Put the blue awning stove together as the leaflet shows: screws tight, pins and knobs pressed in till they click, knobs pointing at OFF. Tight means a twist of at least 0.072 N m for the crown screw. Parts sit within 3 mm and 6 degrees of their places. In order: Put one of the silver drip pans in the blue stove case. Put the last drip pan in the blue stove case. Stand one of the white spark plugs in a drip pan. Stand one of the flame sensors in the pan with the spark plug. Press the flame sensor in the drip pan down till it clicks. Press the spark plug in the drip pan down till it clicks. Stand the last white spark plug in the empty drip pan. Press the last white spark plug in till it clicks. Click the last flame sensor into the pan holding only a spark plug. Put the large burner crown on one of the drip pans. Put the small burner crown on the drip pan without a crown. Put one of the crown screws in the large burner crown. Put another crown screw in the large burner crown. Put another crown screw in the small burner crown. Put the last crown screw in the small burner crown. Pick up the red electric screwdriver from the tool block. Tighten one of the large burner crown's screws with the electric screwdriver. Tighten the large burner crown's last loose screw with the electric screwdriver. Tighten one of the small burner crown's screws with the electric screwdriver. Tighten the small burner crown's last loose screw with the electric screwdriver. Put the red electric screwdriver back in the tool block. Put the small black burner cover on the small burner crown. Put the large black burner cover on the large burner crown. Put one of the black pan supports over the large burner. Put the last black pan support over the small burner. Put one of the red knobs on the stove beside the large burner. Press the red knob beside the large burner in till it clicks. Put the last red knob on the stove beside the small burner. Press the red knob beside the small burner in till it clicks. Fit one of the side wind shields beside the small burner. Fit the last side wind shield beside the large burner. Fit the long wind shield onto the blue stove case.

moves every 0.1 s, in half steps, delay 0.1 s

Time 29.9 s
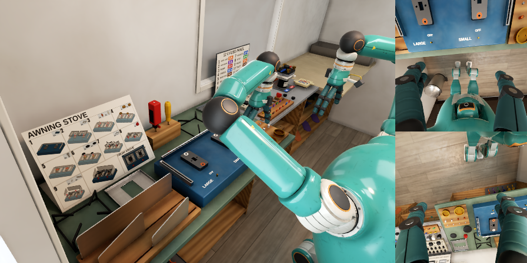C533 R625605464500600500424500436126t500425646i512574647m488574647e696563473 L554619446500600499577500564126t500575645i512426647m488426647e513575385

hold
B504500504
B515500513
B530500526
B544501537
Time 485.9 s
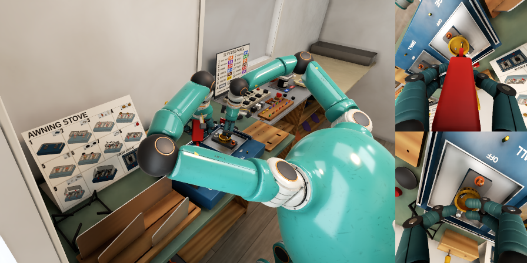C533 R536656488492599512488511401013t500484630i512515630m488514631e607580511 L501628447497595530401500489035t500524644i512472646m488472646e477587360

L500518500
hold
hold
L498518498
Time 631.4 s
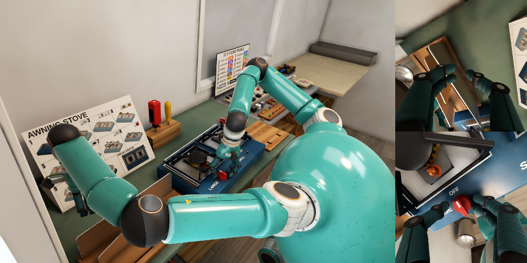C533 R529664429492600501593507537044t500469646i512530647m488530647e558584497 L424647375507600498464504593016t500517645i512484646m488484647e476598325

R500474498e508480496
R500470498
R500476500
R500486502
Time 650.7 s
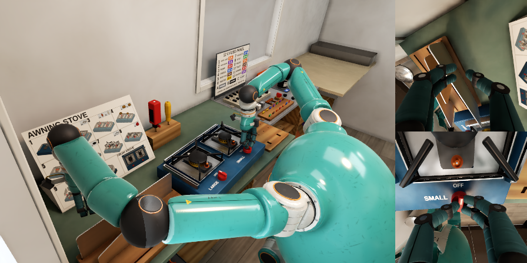C533 R558659470515599495559495581003t500489643i512511645m488507646e603592525 L424647374507600498464504593016t500517645i512484646m488484647e476598325

R518462486
R516454486
R516454486e512474492
R514462488
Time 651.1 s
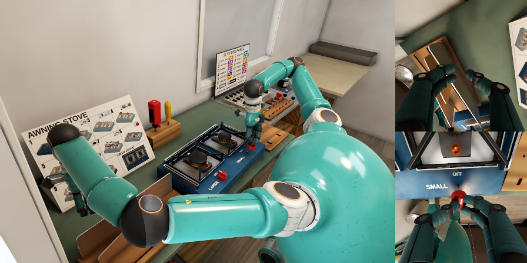C533 R562651467515599495559495581003t500489643i512511645m488507646e606590524 L424647374507600498464504593016t500517645i512484646m488484647e476598325

R508478494
R502494498
hold
R500500500
hold
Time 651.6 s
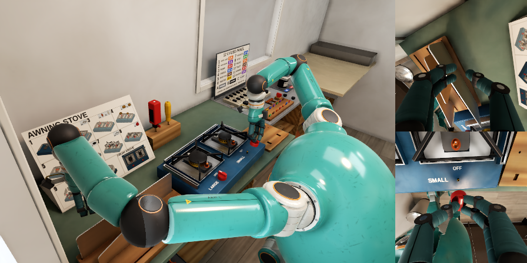C533 R564647466516599495559494581003t500489643i512511645m488507646e607587523 L424647374507600498464504593016t500517645i512484646m488484647e476598325

hold
R490520508
R478542518500500498500
R476550520
R480548518502500498500
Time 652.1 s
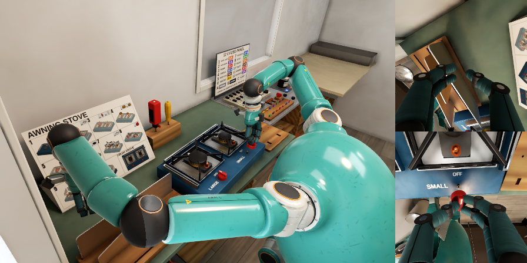C533 R561653468517598495559494581003t500489643i512511645m488507646e605589524 L424647374507600498464504593016t500517645i512484646m488484647e476598325

R488540510
R496530504
R500516502
hold
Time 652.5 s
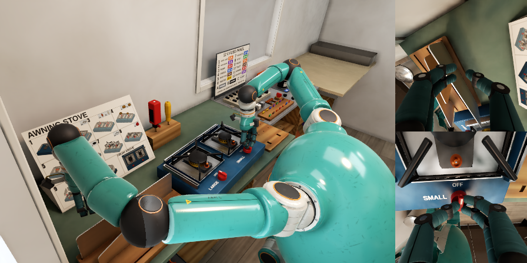C533 R558659470517598496559494581003t500489642i512512645m488507646e602593525 L424647374507600498464504593016t500517645i512484646m488484647e476598325

hold
R500508502
R500502502
R498502500
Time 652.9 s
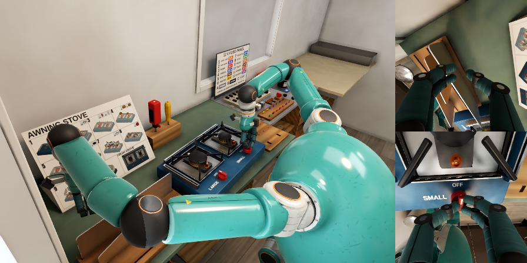C533 R558659470517598495559494581003t500489643i512512645m488507646e603593525 L424647374507600498464504593016t500517645i512484646m488484647e476598325

hold
R498502498
R500502496
R502502498
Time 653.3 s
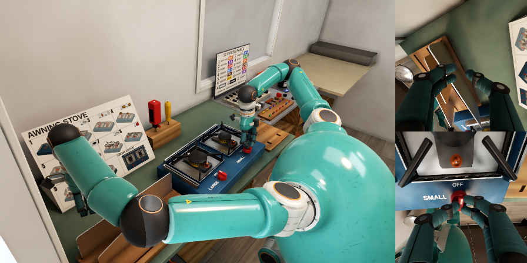C533 R558659470517598496559493581003t500490642i512512645m488507646e602593525 L424647374507600498464504593016t500517645i512484646m488484647e476598325

Re502494498
R502504500
R504504502
R502504504
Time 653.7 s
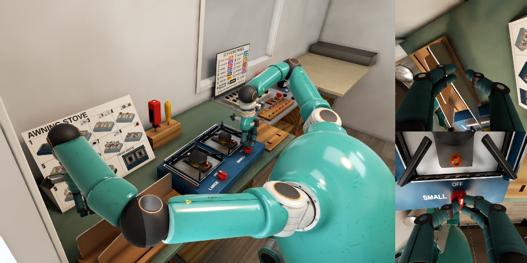C533 R558659470517598496559493581003t500490642i512511645m488507646e602592525 L424647374507600498464504593016t500517645i512484646m488484647e476598325

R498504504
R496504504
R496504502
R494502500
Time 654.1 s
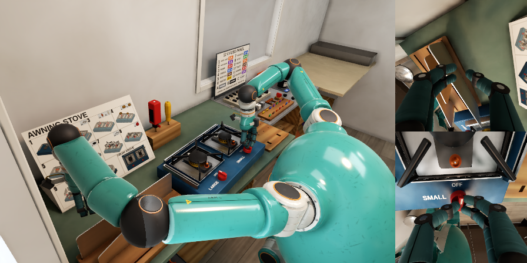C533 R558659470517598495559494581003t500490642i512512646m488507646e603592525 L424647374507600498464504593016t500517645i512484646m488484647e476598325

R494502498
R496502496
R502504494
R502510498
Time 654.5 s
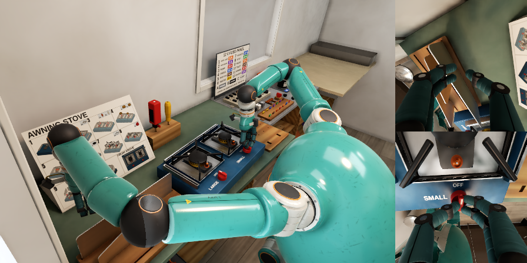C533 R558658470518598496559493581002t500490642i512512646m488507646e602592525 L424647375507600498464504593016t500517645i512484646m488484647e476598325

R502514502
R502516502
hold
hold
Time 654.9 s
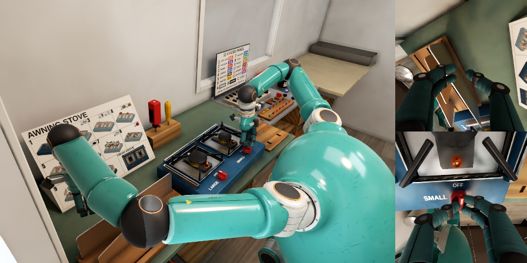C533 R558659470517598496559494581003t500490642i512512646m488507646e602592525 L424647374507600498464504593016t500517645i512484646m488484647e476598325

R510498496
R516480490
R516462486t500527483i500474486m500476486
R518454484t500525484i500471484m500476485
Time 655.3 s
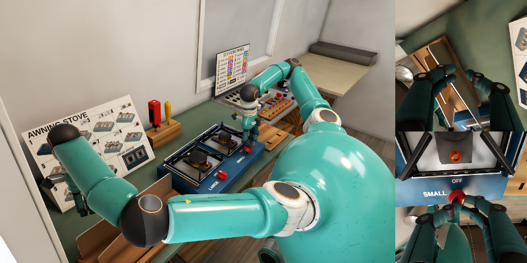C533 R560656469517598496559493581000t500493641i512514647m488505646e603591525 L424647375507600498464504593016t500517645i512484646m488484647e476598325

R516456484498500500500
R514462488e512480494
R508476494e506484494
hold
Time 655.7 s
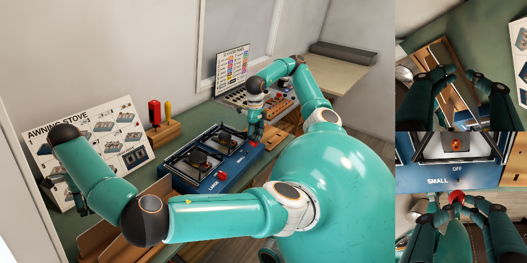C533 R563647466517598495559494581000t500493641i512514647m488505646e606587523 L424647375507600498464504593016t500517645i512484646m488484647e476598325

hold
Rt500524485i500470482
hold
hold
R496504500506496492500
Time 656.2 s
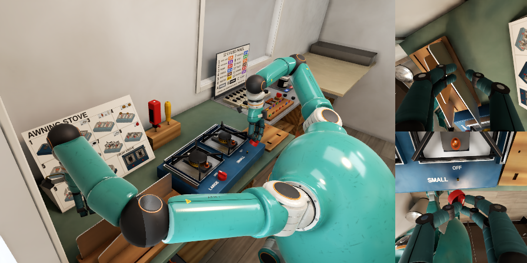C533 R563647466517598495559494581000t500493641i512513647m488505646e606586523 L424647374507600498464504593016t500517645i512484646m488484647e476598325

R492510500512494482500
R488514500514492476500
R486514502516490472500
R486514502518490472500
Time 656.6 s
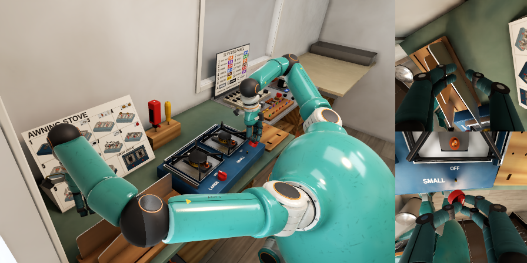C533 R562648466528596503554482582000t500493641i512513647m488505646e596586521 L424647374507600498464504593016t500517645i512484646m488484647e476598325

R488514502518490472500
R488514502518490472500e430498466
R488514502516490474500e436492460
R488512500514492478500t500524486i500469481e446488460
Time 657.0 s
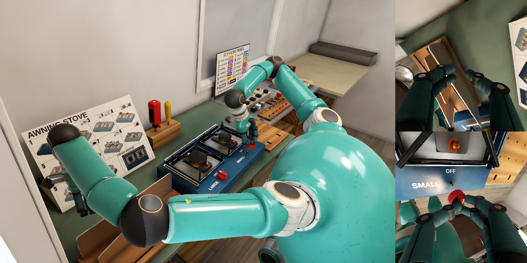C533 R560651467547586518541460582000t500493641i512513647m488505646e579587515 L424647375507600498464504593016t500517645i512484646m488484647e476598325

R492510500510494482500e460484464
R496506502506496490500e478488478
hold
hold
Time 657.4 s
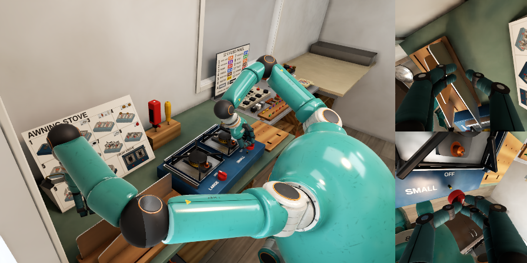C533 R558653468557577528531449580000t500493641i512513647m488505646e570584508 L424647374507600498464504593016t500517645i512484646m488484647e476598325

R500500500
hold
hold
hold
R496512502
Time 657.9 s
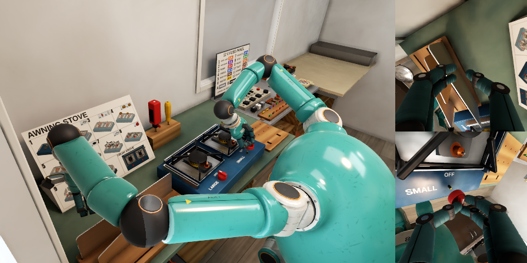C533 R558653468557577528531449580000t500493641i512513647m488505646e570584508 L424647374507600498464504593016t500517645i512484646m488484647e476598325

R492524504
R494526504
R496520504
R498514502t500523487i500468481
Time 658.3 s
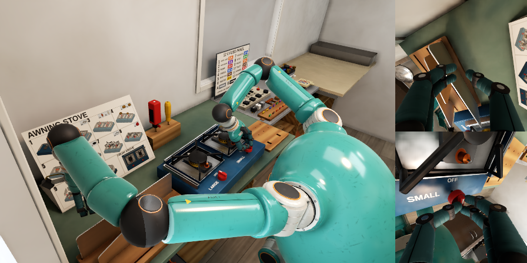C533 R557657468557577528531449580000t500493641i512513647m488505646e569587508 L424647375507600498464504593016t500517645i512484646m488484647e476598325

R500508500
R500508500
R500508500
hold
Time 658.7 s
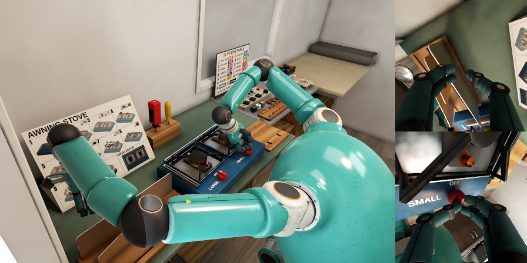C533 R557660468557577528531449580000t500493641i512513647m488505646e568588508 L424647374507600498464504593016t500517645i512484646m488484647e476598325

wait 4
R500502500
R500506500
R500508500i500468480m500476486
R500506500
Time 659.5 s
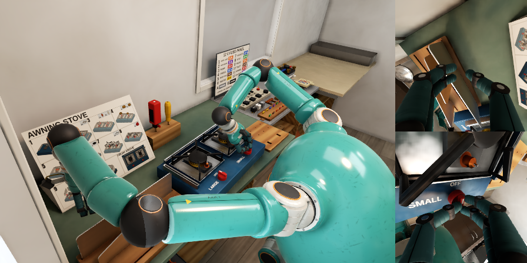C533 R557660468557577528531449580000t500493641i512513647m488505646e568589508 L424647374507600498464504593016t500517645i512484646m488484647e476598325

hold
hold
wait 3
Rt500512494i500482491m500488493
Rt500500499i500499500m500499500
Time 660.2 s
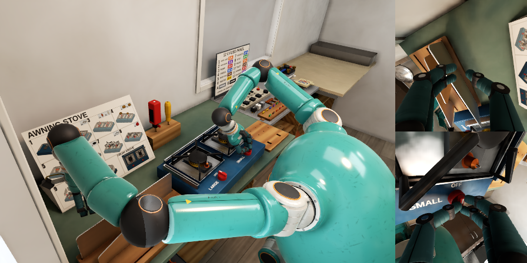C533 R557661468557577528531449580000t500493642i512513647m488505646e567589508 L424647374507600498464504593016t500517645i512484646m488484647e476598325

Rt500498500i500501500m500502500
Rt500497500i500503500m500503500
Rt500497501i500503500m500504500
Rt500492502i500505499m500510500
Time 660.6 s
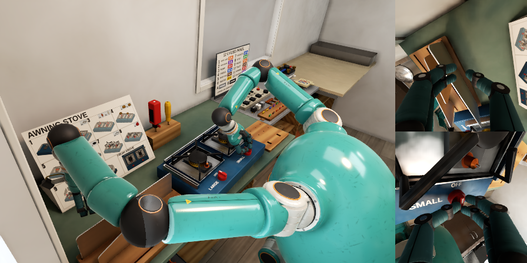C533 R557661468557577527531449580004t500491641i512516647m488507646e567589508 L424647374507600498464504593016t500517645i512484646m488484647e476598325

Rt500488503i500503499m500511500
Rt500485504i500502500
Rt500483505
Rt500482505
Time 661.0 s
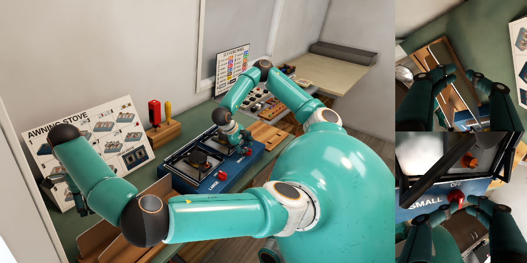C533 R557661468557577528531449580015t500486642i512519646m488517646e567589508 L424647374507600498464504593016t500517645i512484646m488484647e476598325

Rt500481505m500502500
R498506498500500500500t500480506
Rt500479506
R500508500t500478506
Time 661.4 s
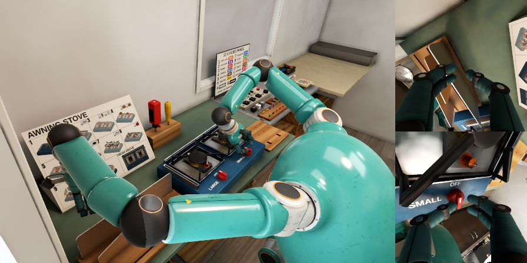C533 R557660468557577528531448580019t500483643i512519647m488519646e567589508 L424647374507600498464504593016t500517645i512484646m488484647e476598325

Rt500478505
R500502500t500477505
R500486500t500476505
R502480500498502506500t500477504
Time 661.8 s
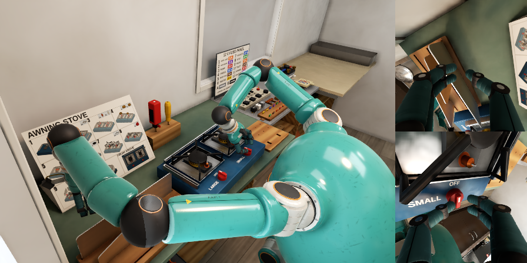C533 R557659469557577528531449580025t500477645i512519647m488519646e568588508 L424647374507600498464504593016t500517645i512484646m488484647e476598325

R504484500494504516500t500496501
R504490500492506524500t500515498
R504492502490508528500t500519498
R504492502488508530500t500514498
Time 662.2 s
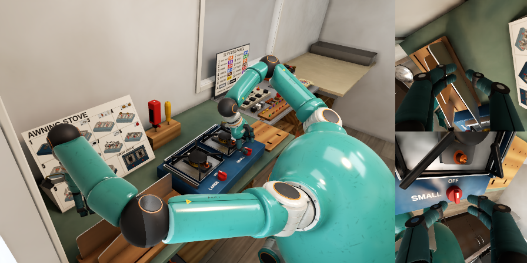C533 R557656468547586522540457581033t500469648i512519647m488519646e574586511 L424647374507600498464504593016t500517645i512484646m488484647e476598325

R504492502488508530500t500507498e566486526
R504494502488508530500
R504494502488508530500
R504494504490508530500
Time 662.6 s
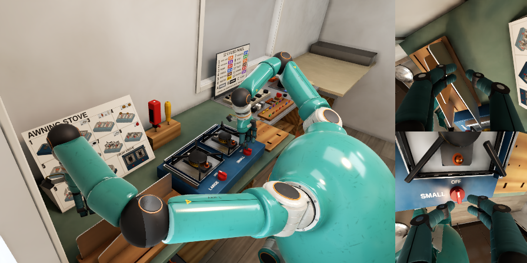C533 R557655469527596511553476581023t500480645i512519647m488519646e589583518 L424647374507600498464504593016t500517645i512484646m488484647e476598325

R506494504490508532500
R506494502488508528500
R504496502490506522500
R502498500494504516500
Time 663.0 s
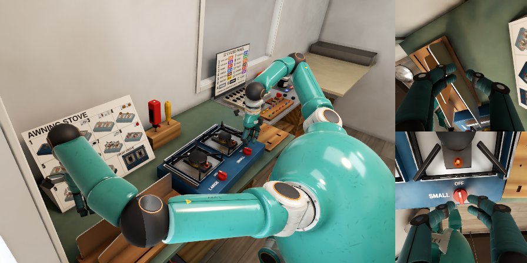C533 R558654469505600502561495579023t500480645i512519647m488519646e605585522 L424647375507600498464504593016t500517645i512484646m488484647e476598325

hold
R500500500
hold
hold
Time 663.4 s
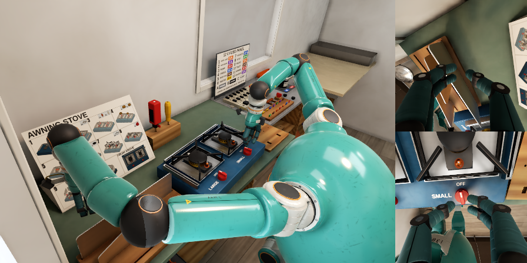C533 R558654469500600500562500578023t500480645i512519647m488519646e610585523 L424647374507600498464504593016t500517645i512484646m488484647e476598325

hold
R500518502500494500500
R502534502500488500500
R502530502500490500500
R500516502
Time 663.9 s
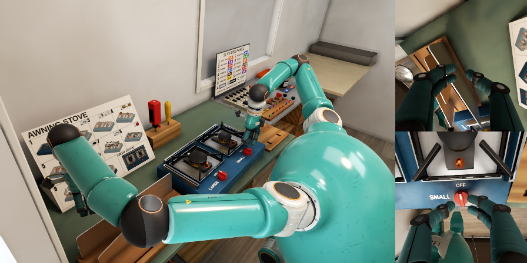C533 R558657469500600500559500581023t500480645i512519647m488519646e609587524 L424647374507600498464504593016t500517645i512484646m488484647e476598325

R498510498e496490496
R498512494500498500500e494456482
R498512496e498426468
R500508502500500502500e506426462
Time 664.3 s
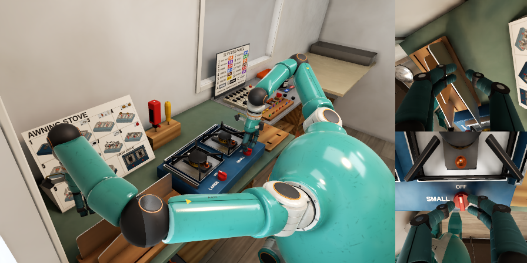C533 R558661469501600500557500582023t500480645i512519647m488519646e608584522 L424647375507600498464504593016t500517645i512484646m488484647e476598325

R500502506500502502500e508456476
Rm500500501
hold
hold
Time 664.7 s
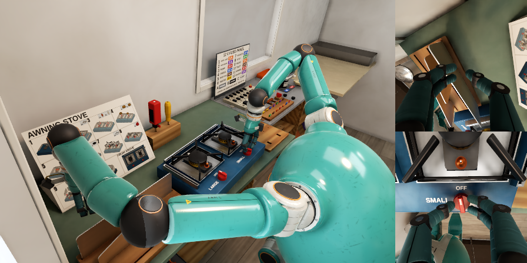C533 R558661469500600500557500582023t500480645i512519647m488520646e609574517 L424647374507600498464504593016t500517645i512484646m488484647e476598325

Rt500505500i500494500m500495500
Rm500494500
Ri500494500m500494500
Rt500505500i500494499m500499499
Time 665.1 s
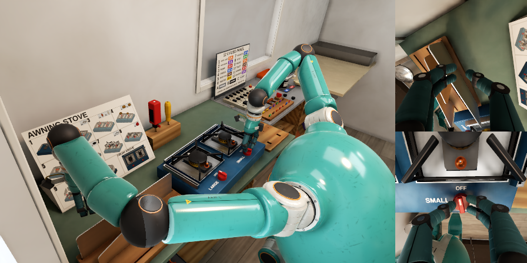C533 R558662470500600500557500582015t500484645i512515647m488517647e609574517 L424647374507600498464504593016t500517645i512484646m488484647e476598325

Rt500504500i500499499
Rt500501500i500497499m500496499
Rt500514493i500486494m500485495
Rt500526484i500476489m500475489
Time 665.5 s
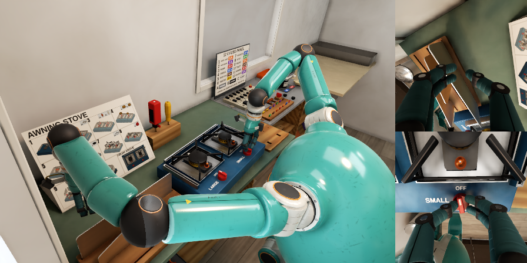C533 R558661470500600500557500582013t500486646i512515647m488517647e609574517 L424647374507600498464504593016t500517645i512484646m488484647e476598325

Rt500533478i500470485m500469485
Rt500529481i500475487m500475487
Rt500524486i500479490m500479491
Rt500520489i500482492m500482492
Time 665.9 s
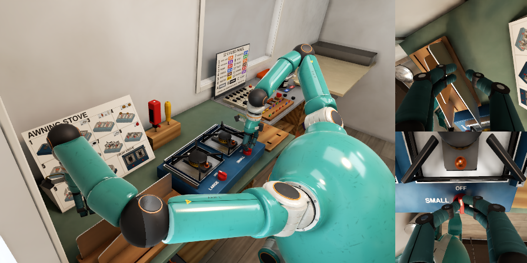C533 R558662470500600500557500582003t500490643i512510645m488512645e609574517 L424647374507600498464504593016t500517645i512484646m488484647e476598325

hold
R500500500500502500500
R500500500500508500500
R500500500500512500500
